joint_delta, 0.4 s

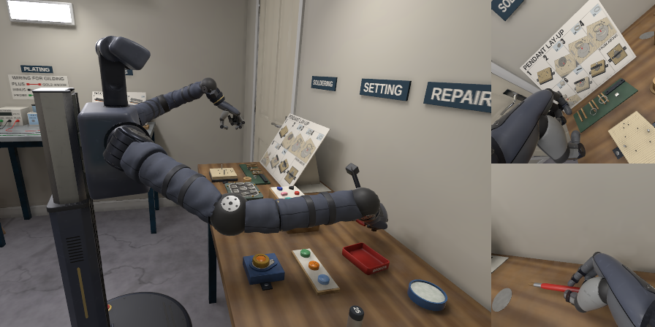R joints 59 53 -38 48 103 -59 3, 685 -453 52, 15 69 -71, 98 -21 0, 1, tips 15 35 124, 16 56 126, 7 45 65, -10 42 57, -22 41 52. L joints 100 55 -76 112 79 -81 43, 529 200 203, 0 0 -100, -96 26 0, 19, tips 17 -23 106, 17 -70 107, 6 -43 74, -10 -40 66, -21 -39 60. Torso joints 615. Base. Camera 41 -1014 464, 40 86 -31, 91 -41 3

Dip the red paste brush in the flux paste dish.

R491541482623456521577499t501507498i501493498m500500500r500500500l500500500 L500501500501500500500499t500500501i499500500m500500499r500500500l500500499 B500500500
